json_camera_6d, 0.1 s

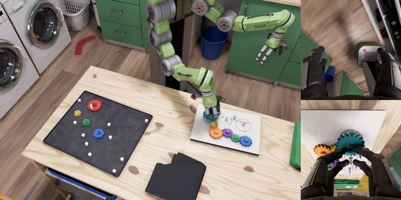R 326 63 1314, 35 65 68, 26 -76 59, 16, tips 18 -16 147, 18 16 147, -18 12 145, -18 -12 145. L 697 -258 1518, 4 62 78, -85 43 -30, 126, tips 18 74 147, 18 -74 147, -18 -74 147, -18 74 147. Base. Camera 1148, -4 -62 -78
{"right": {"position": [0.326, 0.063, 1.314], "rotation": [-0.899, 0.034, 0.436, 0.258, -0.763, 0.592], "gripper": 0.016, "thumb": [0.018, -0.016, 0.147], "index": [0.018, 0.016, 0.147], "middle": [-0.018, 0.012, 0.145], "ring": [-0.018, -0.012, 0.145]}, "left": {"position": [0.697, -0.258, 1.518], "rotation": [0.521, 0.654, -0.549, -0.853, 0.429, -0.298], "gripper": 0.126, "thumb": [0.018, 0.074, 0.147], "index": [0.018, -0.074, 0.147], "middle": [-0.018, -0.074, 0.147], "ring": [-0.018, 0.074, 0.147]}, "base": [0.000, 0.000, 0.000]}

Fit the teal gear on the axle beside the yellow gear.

{"right": {"position": [0.326, 0.069, 1.324], "rotation": [-0.899, 0.036, 0.436, 0.258, -0.762, 0.594], "gripper": 0.001, "thumb": [0.018, -0.013, 0.146], "index": [0.018, 0.010, 0.145], "middle": [-0.018, 0.012, 0.145], "ring": [-0.018, -0.011, 0.145]}, "left": {"position": [0.697, -0.258, 1.518], "rotation": [0.521, 0.653, -0.550, -0.853, 0.429, -0.298], "gripper": 0.126, "thumb": [0.018, 0.074, 0.147], "index": [0.018, -0.074, 0.147], "middle": [-0.018, -0.074, 0.147], "ring": [-0.018, 0.074, 0.147]}, "base": [0.000, 0.000, 0.000]}
